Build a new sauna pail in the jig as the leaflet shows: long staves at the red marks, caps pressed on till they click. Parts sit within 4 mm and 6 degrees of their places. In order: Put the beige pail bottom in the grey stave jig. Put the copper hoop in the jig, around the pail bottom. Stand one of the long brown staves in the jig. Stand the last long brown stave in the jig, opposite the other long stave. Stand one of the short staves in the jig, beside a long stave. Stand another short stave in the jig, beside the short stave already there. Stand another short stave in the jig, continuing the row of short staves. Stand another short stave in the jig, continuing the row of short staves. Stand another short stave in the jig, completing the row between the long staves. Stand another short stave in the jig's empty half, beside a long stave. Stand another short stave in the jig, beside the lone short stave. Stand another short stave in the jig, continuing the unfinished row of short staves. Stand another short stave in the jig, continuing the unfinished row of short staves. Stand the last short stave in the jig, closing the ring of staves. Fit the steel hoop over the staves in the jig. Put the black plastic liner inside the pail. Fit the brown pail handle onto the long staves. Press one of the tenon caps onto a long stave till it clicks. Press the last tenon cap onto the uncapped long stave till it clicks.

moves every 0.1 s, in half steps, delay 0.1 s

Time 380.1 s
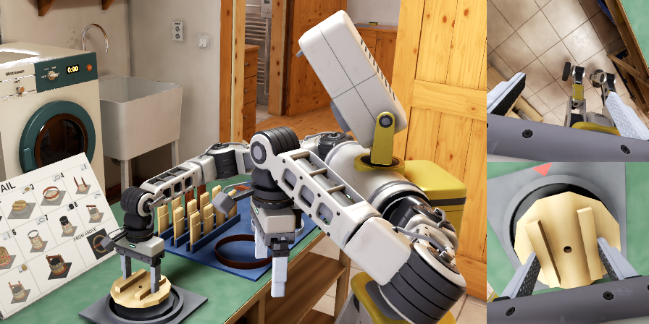C520 R444691554500600500415499552075e489630609 L514625462500600500481500598110e558598413

R505520497
R500514500500500500500
R500512500
R500508500
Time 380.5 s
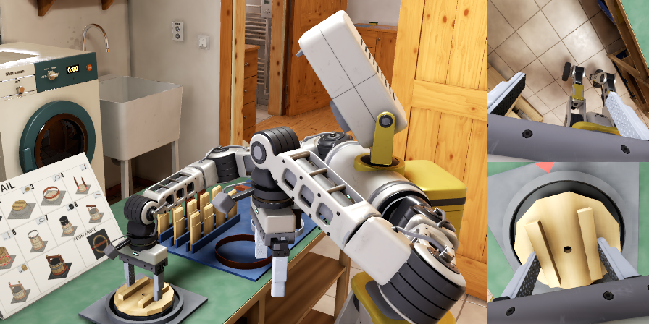C520 R445695553500600500415500553075e490632609 L514625462500600500481500598110e558598413

hold
hold
R500502500500500500515
hold
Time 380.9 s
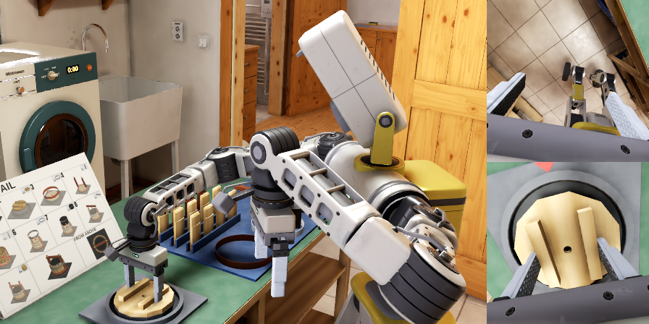C520 R445695553500600500415500553076e490633609 L513625462500600500481500598110e558598413

hold
hold
R500490500
R501470502
R515464522500488500489
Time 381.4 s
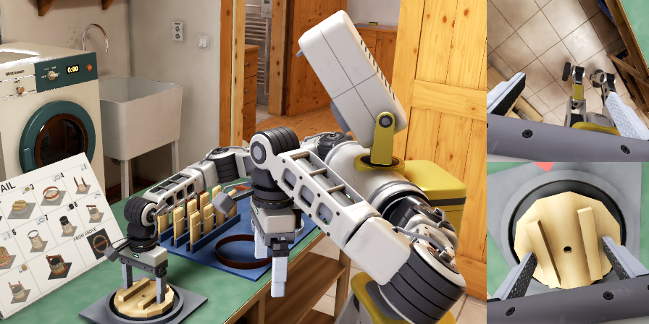C520 R445695553500600500415500553090e490633609 L513625462500600500481500598110e558598413

R540474555500470500500
R561488581500456500489
R570496593500450500500
R575502598500446498487
